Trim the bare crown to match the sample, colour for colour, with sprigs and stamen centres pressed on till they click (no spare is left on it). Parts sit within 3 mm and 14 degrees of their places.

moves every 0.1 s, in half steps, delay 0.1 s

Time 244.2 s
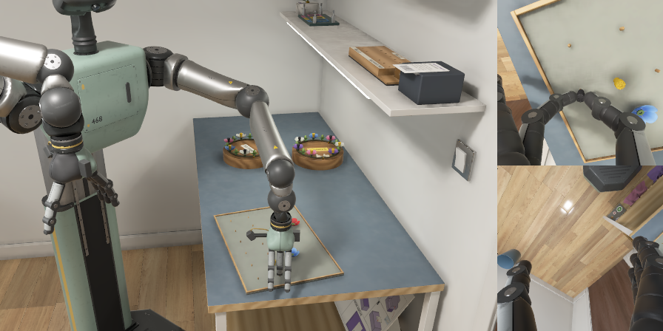C527 R411643470500600500561500580126t500425645i523574647m500574647r477574647e337551480 L522731533500600499508501600007t500514645i523404635m500489646r477405635e503626597

L496470569r500507504e530474572
L493480597r500507504e533476594
L493488610499500502500i500503502r500507504
L493490610i500503502r500507504
L493492610r500506503
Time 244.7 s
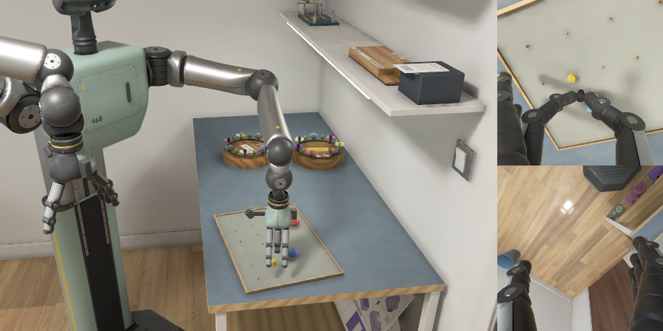C527 R411643471500600500561500580126t500425645i523574647m500574647r477574647e337551480 L522725553500600499508501600007t500514645i523411640m500489646r477416642e511620619

L494490608
L492490608
L492490608500500500500e490486599
L492492608498500501500e484482597
L492492608e476488599
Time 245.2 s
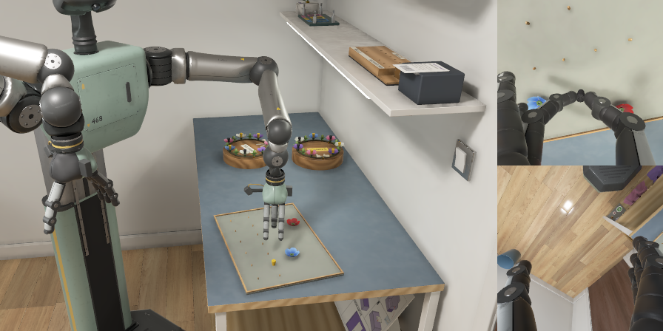C527 R411643471500600500561500580126t500425645i523574647m500574647r477574647e337551480 L521722583500600498508501600007t500514645i523414642m500489646r477421645e512617649

L492490608
L494490608
L492494608
L492490606
L492490608
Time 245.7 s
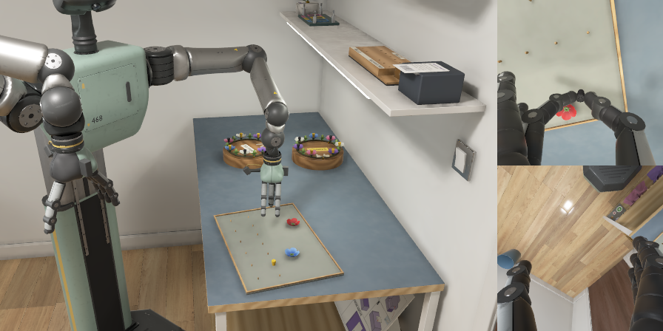C527 R411643471500600500561500580126t500425645i523574647m500574647r477574647e337551480 L520720613500600497508503600007t500514645i523414642m500489646r477421645e502615677

L492490608500500500500
L490490605
L492490608
L492490606498500499500
L492490608
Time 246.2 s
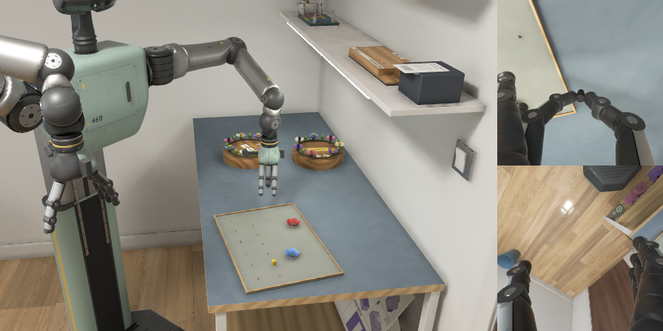C527 R411643471500600500561500580126t500425645i523574647m500574647r477574647e338551480 L519718642500600497508503600007t500514645i523414642m500489646r477421645e484613700

L493490604e428502545
L492492606e431508540
L492492606e435502534
L491490609
L492488608500500500500
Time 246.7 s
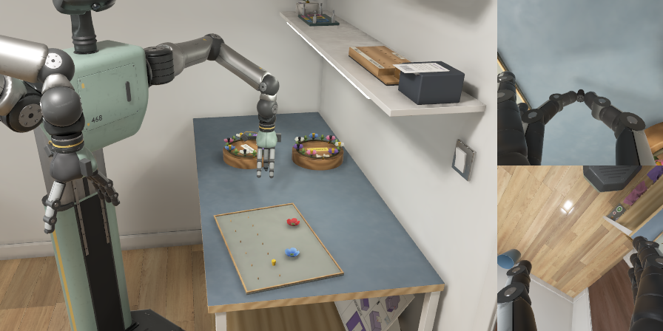C527 R411643471500600500561500580126t500425645i523574647m500574647r477574647e338551480 L518716672500600496508504600007t500514645i523414642m500489646r477421645e464613714

L493490604
L492490606e460496512
L493490604e468496510
L492490608500500500500e477492508
L491492603e484494504
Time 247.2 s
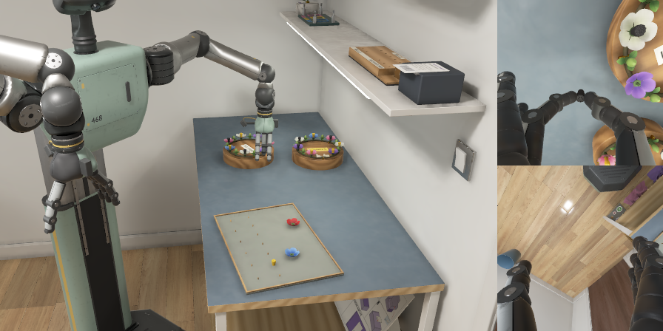C527 R411643471500600500561500580126t500425645i523574647m500574647r477574647e338551480 L517714702500600496508504600007t500514645i523414642m500489646r477421645e451611719

L492500583
L494508561
L496512530
L497512510
L498508499
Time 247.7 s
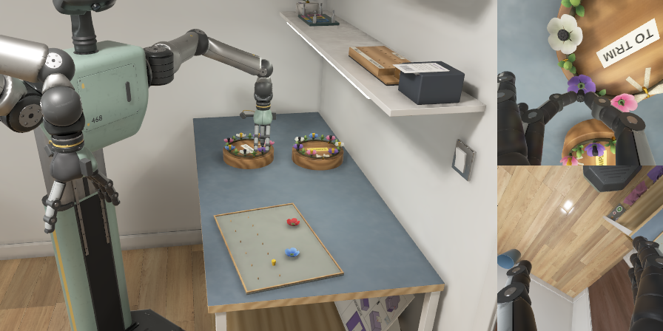C527 R411643471500600500561500580126t500425645i523574647m500574647r477574647e338551480 L516715722500600495508505600007t500514645i523414642m500489646r477421645e450610719

hold
hold
hold
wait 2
L497498497
hold
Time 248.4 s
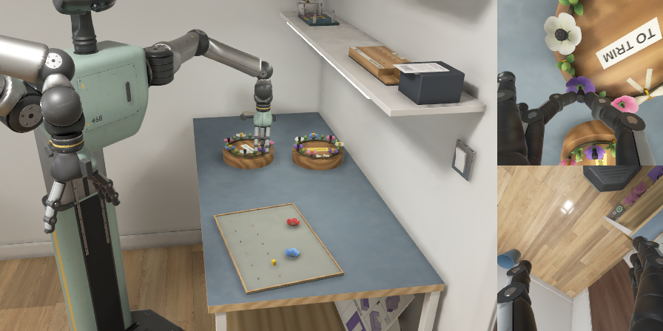C527 R411643471500600500561500580126t500425645i523574647m500574647r477574647e338551480 L516716722500600496508504600007t500514645i523414642m500489646r477421645e450610719

hold
L496496499498500499500
hold
L498498499
L498500499t500491496m500511496r500501500
